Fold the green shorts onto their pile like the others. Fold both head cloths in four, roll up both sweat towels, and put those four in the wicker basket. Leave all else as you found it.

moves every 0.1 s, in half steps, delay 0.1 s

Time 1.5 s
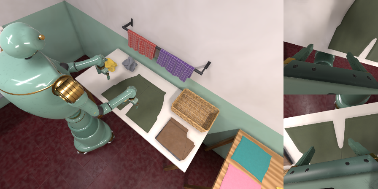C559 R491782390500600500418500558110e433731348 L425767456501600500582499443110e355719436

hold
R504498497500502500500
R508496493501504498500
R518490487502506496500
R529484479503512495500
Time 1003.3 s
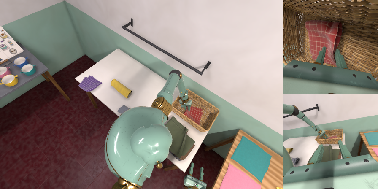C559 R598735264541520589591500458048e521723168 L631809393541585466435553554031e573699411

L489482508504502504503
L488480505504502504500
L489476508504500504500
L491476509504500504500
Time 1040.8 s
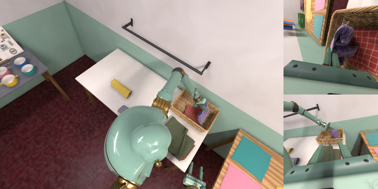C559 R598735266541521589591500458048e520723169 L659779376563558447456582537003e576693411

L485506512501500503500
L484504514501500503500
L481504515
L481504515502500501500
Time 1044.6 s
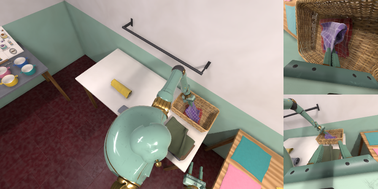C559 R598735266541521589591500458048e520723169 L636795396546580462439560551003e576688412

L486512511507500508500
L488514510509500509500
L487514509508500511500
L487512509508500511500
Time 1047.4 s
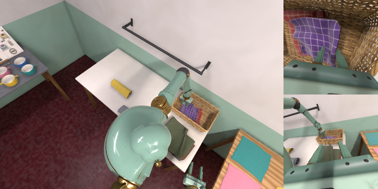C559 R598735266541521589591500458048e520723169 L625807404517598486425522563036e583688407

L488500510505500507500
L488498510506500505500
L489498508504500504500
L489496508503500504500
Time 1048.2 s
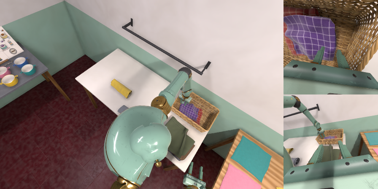C559 R598735266541521589591500458048e520723169 L621806407512599490424516564040e585685406

L497478501498500499500
L500472500499500497500
L498470499497500496500
L501470498497500496500
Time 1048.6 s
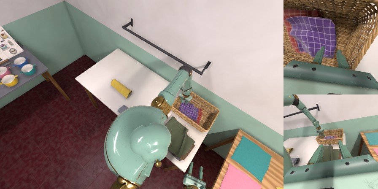C559 R598735265541520589591500458048e520723169 L621800407514598489425518563040e584679406

L502472496497500496500
L502472496496500496503
L504472493494500495500
L505472491493500492505
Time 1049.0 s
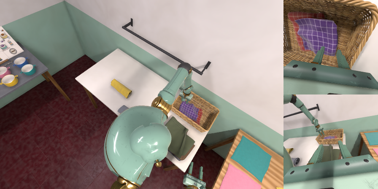C559 R598735266541520589591500458048e520723169 L622793406517597485426523563043e581674407

L506472492493500492500
L507474490493500492500
L508476488493500492500
L511476488493498492504
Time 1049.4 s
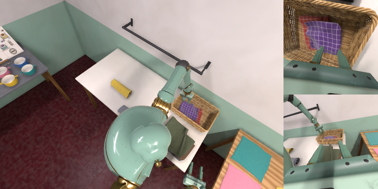C559 R598735266541520589591500458048e520723169 L623788404524595480427531562045e576671409

L511476488493498492500
L511476488493500492500
L508480488493500492500
L507484490494500495500
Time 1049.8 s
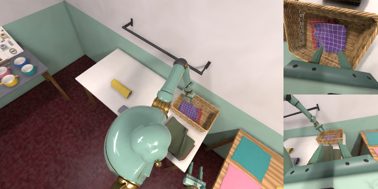C559 R598735266541520589591500458048e520723169 L626783401529593476429537559049e574669410

L506490492
L504494496499500497500
hold
hold
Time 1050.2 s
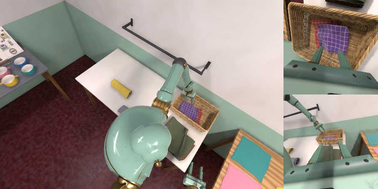C559 R598735265541520589591500458048e520723169 L627781400531591474430541559049e572669411

hold
B498499500
B492496501
B483493503
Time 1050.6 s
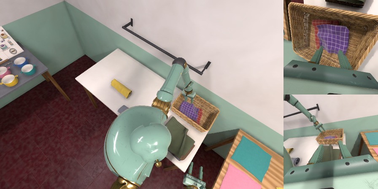C559 R597736266541521589591500458048e519723169 L626782400531591474430540558049e570669411

B473489505
B465485506
B459482506
B453479507
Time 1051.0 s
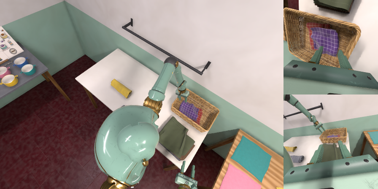C559 R580735268540521590591500460048e505723170 L607781403532591475429541557049e552669412

B448477508
B444476509
B443476509
B443476509
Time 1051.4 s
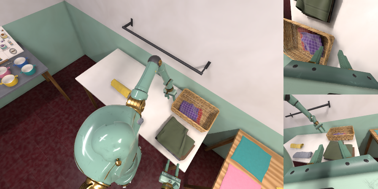C559 R554735270537520591593500462048e482723170 L578781406533591476427541555049e522669414

B445476509
B448477508
B453479508
B459482507
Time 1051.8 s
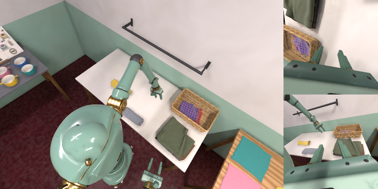C559 R530735272535520591593500464048e460723170 L549781408533591476426541553049e494669415

B466486505
B474489504
B483492503
B492496501
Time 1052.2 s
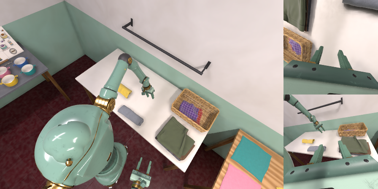C559 R517735272534520592594500466048e448722170 L535781409534591477425541552049e479669415

L503500499
hold
hold
hold
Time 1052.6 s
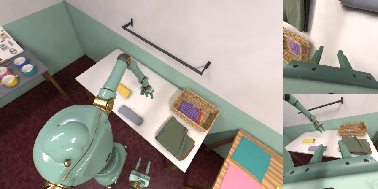C559 R517735272534521592594500466048e448723170 L535781409533591477425541552049e479669415

hold
hold
hold
hold
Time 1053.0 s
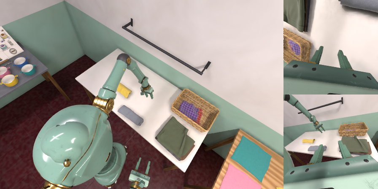C559 R517735272534521592594500466048e448722170 L535781409533591477425541552049e479669415

hold
L496498498500502500503
L493500496501504498504
L490500493504510497500
L486500488504514496504
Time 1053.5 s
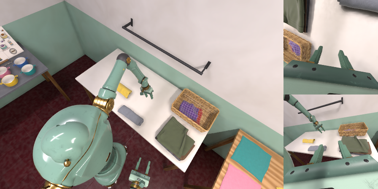C559 R517735272534521592594500466048e448723170 L534781408533591477428541556053e478668415

L479500485506518496500
L475500483507522495503
L473502482507524495500
L473502482507526495504
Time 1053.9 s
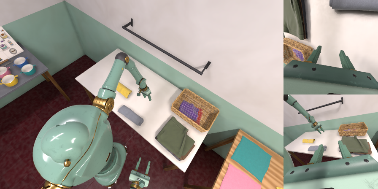C559 R517735272534520592594500466048e448723170 L529781404533591476439540569060e475667416

L473502482507526495500
L473504482507524495503
L473504482508524493500
L473504482508526493504
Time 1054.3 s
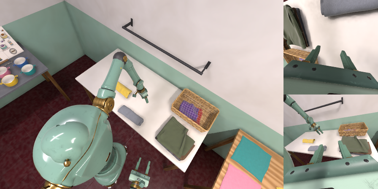C559 R517735272534520592594500466048e448723170 L523782400533591475456538581067e472667417

L473506482507526495500
L473506482507524495503
L475506483507524495500
L475506483509524496504
